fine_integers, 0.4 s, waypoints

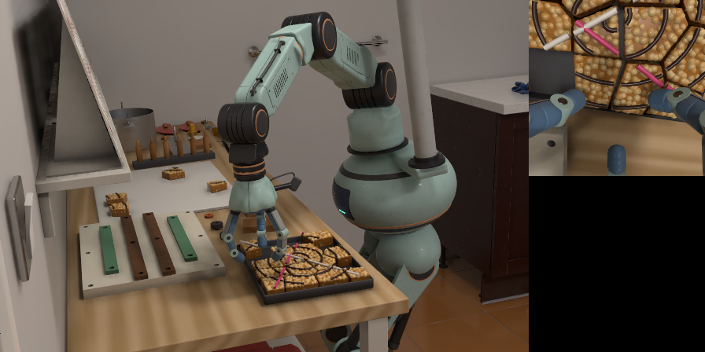R 380 518 919, -6 0 -100, 31 95 -2, 62, tips 0 -39 146, 34 19 147, -34 19 147. Base. Camera 566 1704 1418, -16 -95 -28, -98 19 -6
38035,51802,91922,-4814,-30476,177,6168,0,-3879,14639,3368,1942,14654,-3373,1926,14656,0,0,0

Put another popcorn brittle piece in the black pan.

45371,40352,93814,-8701,-30710,-429,6197,0,-3828,14640,3393,1944,14655,-3402,1930,14656,-6,-12,0
